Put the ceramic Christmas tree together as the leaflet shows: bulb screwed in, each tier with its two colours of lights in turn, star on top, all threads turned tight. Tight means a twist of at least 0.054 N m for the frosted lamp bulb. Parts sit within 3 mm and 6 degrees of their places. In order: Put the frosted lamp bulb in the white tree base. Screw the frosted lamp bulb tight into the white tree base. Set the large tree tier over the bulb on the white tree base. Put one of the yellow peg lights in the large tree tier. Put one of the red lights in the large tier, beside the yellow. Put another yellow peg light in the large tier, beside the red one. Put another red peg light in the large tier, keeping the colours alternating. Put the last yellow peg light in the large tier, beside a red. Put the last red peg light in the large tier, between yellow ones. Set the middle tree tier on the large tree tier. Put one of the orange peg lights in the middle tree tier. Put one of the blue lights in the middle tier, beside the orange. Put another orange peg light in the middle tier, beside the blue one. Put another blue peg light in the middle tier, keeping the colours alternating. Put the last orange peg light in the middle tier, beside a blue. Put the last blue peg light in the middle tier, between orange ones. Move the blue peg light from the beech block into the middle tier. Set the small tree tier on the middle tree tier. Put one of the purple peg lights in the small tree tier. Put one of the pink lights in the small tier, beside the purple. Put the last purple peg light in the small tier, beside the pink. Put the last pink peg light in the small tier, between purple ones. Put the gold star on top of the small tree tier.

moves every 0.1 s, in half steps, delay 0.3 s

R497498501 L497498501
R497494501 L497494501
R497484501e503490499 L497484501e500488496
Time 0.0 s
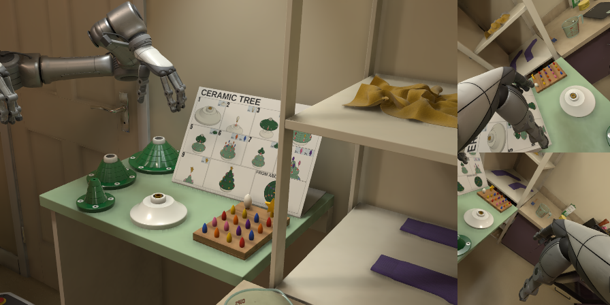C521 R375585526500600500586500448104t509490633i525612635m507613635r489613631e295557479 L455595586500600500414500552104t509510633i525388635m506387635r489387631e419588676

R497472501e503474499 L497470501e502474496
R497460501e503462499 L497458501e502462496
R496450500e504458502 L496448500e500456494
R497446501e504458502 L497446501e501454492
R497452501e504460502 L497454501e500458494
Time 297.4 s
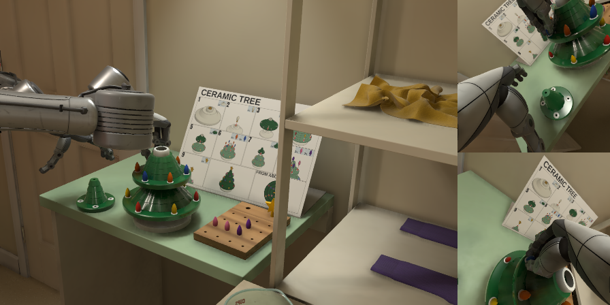C521 R454626568509599493572498569004t516538634i526560636m507556635r489545562e455568467 L403638573500600500418500443104t506539615i525358612m507360615r488365614e333601632

Rt500500501i500501500m500501500 Lm500505505
Rt500499500 Lt500498501i500502501m500502501r500502502
Ri500501500m500502500 Lt499494504i500504503m500504502
Rt500499499i500501500 Lt500501500i500501501m500501501
Rt500497500i500503500m500503500
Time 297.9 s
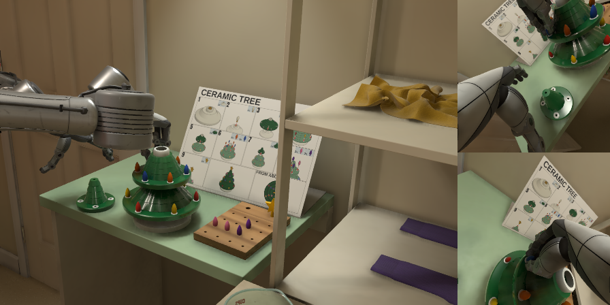C521 R454626568509599494572498569005t516537635i526561636m507556634r489545562e455568467 L403638573500600500418500443104t506536617i525362616m507361617r489362613e333601632

hold
Rt500499500i500503499m500504500r500499502 Lt500501499
Rt500501500i500501500m500505501r500499505
R499496497t500502500r500499506 Lt500499500i500501501m500502502r500502502
R499480497r500499506 Lt500496503i500504504m500505504r500506505
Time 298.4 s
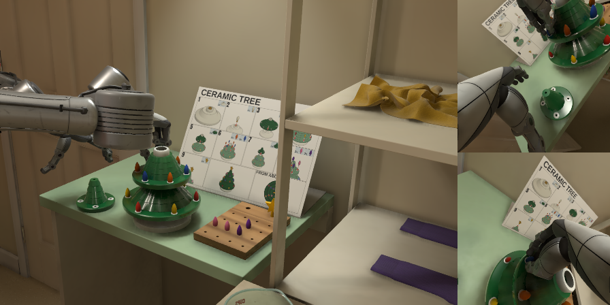C521 R454626568509599494572498569011t516534634i526564636m507559634r489545562e455568467 L403638573500600500418500443104t506535618i525364617m507363618r489362614e333601632

R498458499t500499500i500502500m500503500 Lt500493507i500508507m500508507r500509507
R503440497t500498500i500503500m500504500 Lt501489508i500510508m500510508r500510508
R515430495r500500501 Lt501488506i500511508m500511508r500510508
R542438487 Lt501490505m500505504r500505504
R571454479501502498500 Lm500505503r500505503
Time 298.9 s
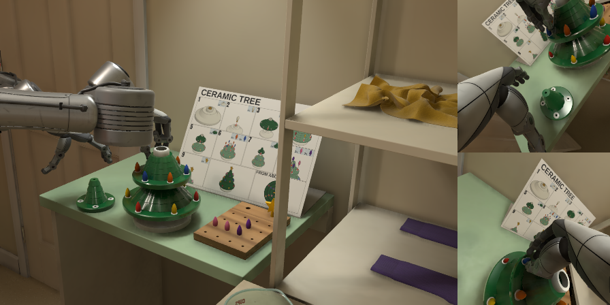C521 R454622568509599494572498569014t516535634i526565636m507565635r489543570e456566466 L403638573500600500418500443104t506532621i525367621m507368622r489368619e333601632

R593476473e502482462 Lt500497501i500503503m500503502r500503502
R599496469501502498500e502492462 L501498498t499507497i500502501m500502501
R597512462503504497500e501508461 L509496495t498494502i500509504m500506502
R592526455503504497500e501518460 L521492491t500502498i500501500m500501500
R582542447502504496500e499524461 L544486488
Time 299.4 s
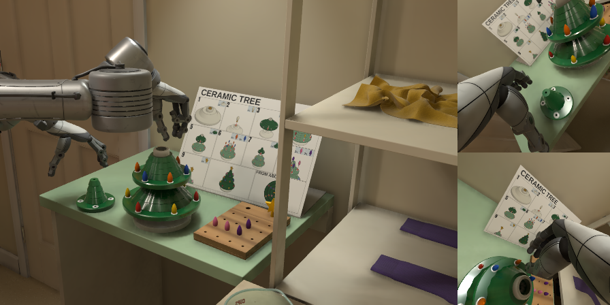C521 R469608564509599494573498568018t516533634i526568636m507568635r489543571e456557460 L403638573500600500418500443104t508518629i525378630m507379631r489379627e333601632

R570554440502502496500 L558486485t500502498
R557564434503502497500 L543498485t500498501m500499500
R545570432503504497500 L521508491503500499500t500493502i500503501m500501500
R536572433 L503508499t500484504i500510503m500505501
R535572434502502496500e490536461 Lt500498501i500499500m500499500
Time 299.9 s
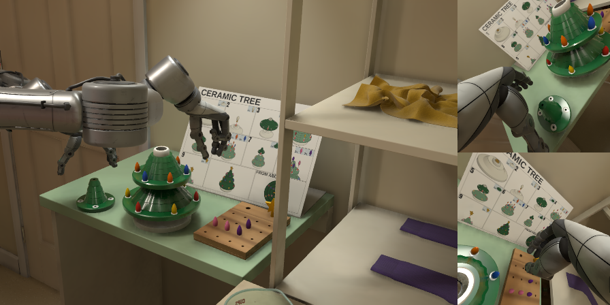C521 R494617551511599495575495566018t516533634i526568636m507568635r489543571e456561448 L412636571500600500418500443104t508520627i525381631m507381631r489379628e341600629

R534572436502502496500e490530466 Lt499504499i500496499m500498500
R533570440503502497500 L497500501t499508498
R524554456
R514534476501502498500
R502516490
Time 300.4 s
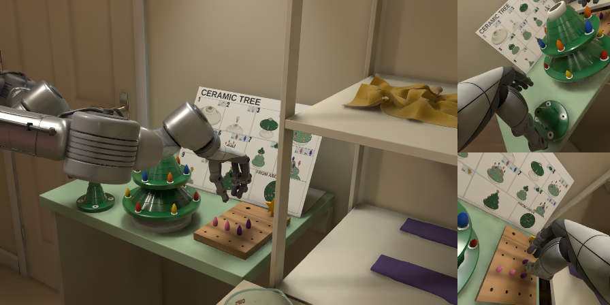C521 R506637533513599496576493564018t516533634i526568636m507568635r489543571e453570434 L415638570500600501418501443104t509513630i525382631m507381631r489379628e343600627

R496504498
hold
hold
hold
hold
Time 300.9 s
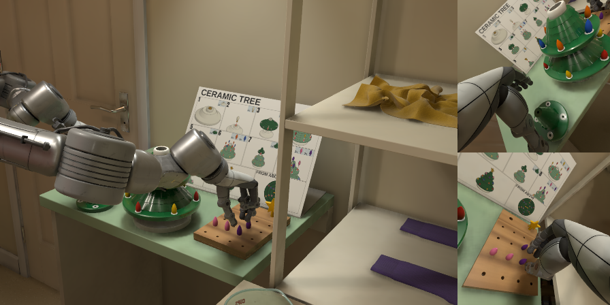C521 R510647526514599497577491563018t516533634i526568636m507568635r489543571e451575431 L415638570500600501418500443104t508517629i525381631m507381631r489379628e343600627

L498498499
R495496502
hold
R497496501
hold
hold
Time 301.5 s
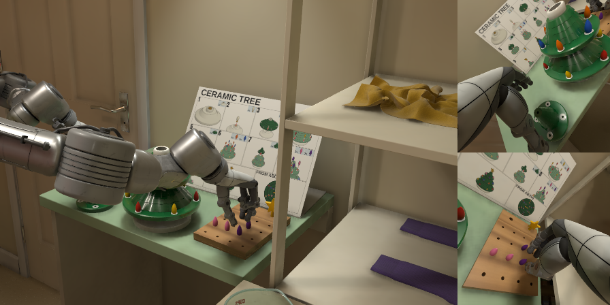C521 R510647526514599497577491563018t516533634i526568636m507568635r489543571e451575431 L415638570500600501418500443104t508517629i525381631m507381631r489379628e343600627

L496512500497500497500
L496530500496500494500e479514504
L495548502494500493500e471524503
L492560503494500493500e465534501
L493564501496500494500e471534497
L497558501
